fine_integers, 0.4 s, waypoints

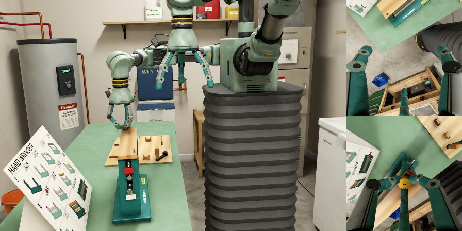R 532 133 234, 0 0 -100, -98 -20 0, 21, tips 0 -18 146, 17 10 147, -15 9 146. L 317 414 426, 0 0 -100, 0 -100 0, 142, tips 0 82 147, 71 -41 147, -71 -41 147. Base. Camera 391 1332 539, -4 -97 -22, -100 5 -3
53163,13307,23368,-24285,19906,-19,2071,0,-1819,14601,1688,958,14661,-1507,883,14599,31741,41359,42567,31390,28,-27,14210,0,8199,14658,7109,-4104,14653,-7109,-4103,14653,0,0,0

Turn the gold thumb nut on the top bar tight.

53179,13206,23421,-18456,25443,-73,573,0,344,13417,-1312,-642,12561,1493,-217,12599,31736,41325,42583,31404,22,-26,14210,0,8201,14657,7109,-4104,14653,-7110,-4104,14653,0,2,-1
